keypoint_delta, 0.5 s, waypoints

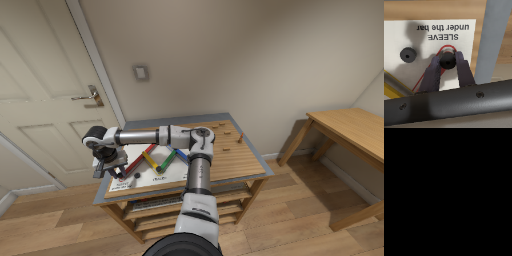R -325 521 324, 0 100 0, -93 0 -37, 25. Base. Camera 1369, 0 62 79, 100 0 0

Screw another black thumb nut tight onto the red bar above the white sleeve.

R500501500485500459516500541 B500500500
